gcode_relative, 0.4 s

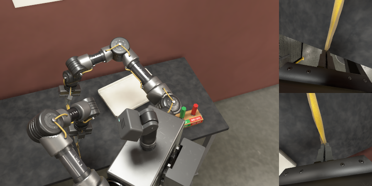R 613 -135 201, 20 23 -95, 62 72 30, 2. L 424 29 199, 19 22 -96, -63 -72 -29, 2. Base. Camera -138 459 1402, 28 -56 -78, -88 -47 2

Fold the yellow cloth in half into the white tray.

T1 G91 G1 X0.0 Y0.0 Z0.0 A0.0 B0.0 C0.0 S0.0
T2 G91 G1 X-1.2 Y-0.1 Z1.0 A0.0 B0.0 C0.0 S0.4
